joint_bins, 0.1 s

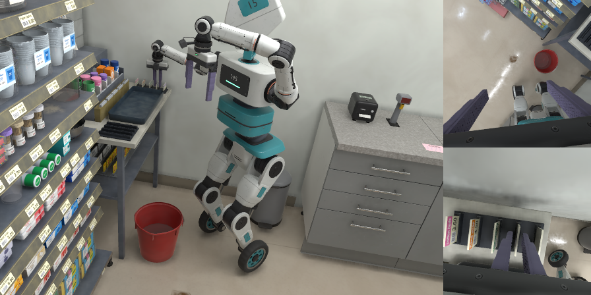R joints -43 55 75 74 -130 104 -99, 85 -771 41, -10 -9 -99, -70 71 0, 20. L joints 143 20 -114 80 -42 98 -128, 428 107 381, 0 0 -100, 0 -100 0, 128. Torso joints 326. Base. Camera 1307 1252 952, -59 -64 -49, -78 62 12

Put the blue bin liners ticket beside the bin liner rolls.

128 128 128 128 128 128 128 0 128 128 128 128 128 128 128 255 128 128 128 128
